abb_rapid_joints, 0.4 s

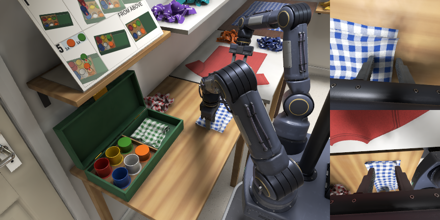R joints -8 17 -54 88 18 86 -137, 371 -398 119, 0 44 -90, -100 -1 0, 41. L joints -36 39 5 102 -20 52 55, 377 -52 20, 0 -7 -100, -1 100 -7, 44. Torso joints 331. Base. Camera 93 744 802, 42 -65 -64, -87 -49 -8
T_ROB_R: MoveAbsJ [-8.0,17.1,-53.9,88.3,18.0,86.1,-137.5], vmax, fine, tool0;
T_ROB_R: g_MoveTo 40.7;
T_ROB_L: MoveAbsJ [-35.8,38.7,5.1,102.0,-19.9,51.7,54.6], vmax, fine, tool0;
T_ROB_L: g_MoveTo 44.0;
Set_torso [330.7];
Set_base [0.0,0.0,0.0];

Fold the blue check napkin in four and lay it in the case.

T_ROB_L: MoveAbsJ [-35.7,39.5,4.8,102.5,-20.2,50.3,54.8], vmax, fine, tool0;
Set_base [0.0,-0.1,0.0];
